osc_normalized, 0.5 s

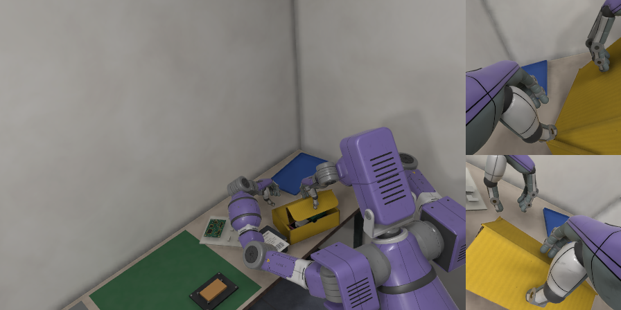R 546 -6 163, 1 0 -100, 100 -4 1, 61, tips 15 8 124, 21 84 125, 4 85 125, -13 85 122. L 659 91 138, -9 -37 -92, -61 75 -24, 36, tips 15 -21 124, 21 -72 125, 4 -73 125, -12 -73 122. Base. Camera -607 688 1291, 79 -28 -55, -41 -90 -13

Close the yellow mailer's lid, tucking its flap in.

[0.021, -0.004, -0.025, 0.002, -0.050, 0.003, -0.23, 0.000, 0.000, 0.000, 0.000, 0.000, 0.000, 0.000, 0.000, 0.000, 0.000, 0.000, 0.000, 0.180, -0.129, -0.062, 0.315, -0.292, -0.330, 0.23, 0.000, 0.000, 0.000, 0.000, 0.000, 0.000, 0.000, 0.000, 0.000, 0.000, 0.000, 0.000, 0.000, 0.000, 0.000]
